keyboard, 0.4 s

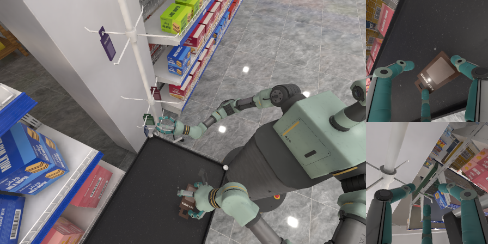R -150 868 489, -96 -24 13, -15 6 -99, 56, tips 0 -36 147, 31 18 146, -31 18 146. L 15 734 72, -57 81 11, 58 30 76, 90, tips 0 62 146, 33 -19 145, -48 -32 146. Camera 1678, -1 87 50, 100 1 0

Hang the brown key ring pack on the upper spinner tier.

R> d13 r60 s28 i16 q2 j3 L> d34 r61 s4 i11 q13 j3 x15
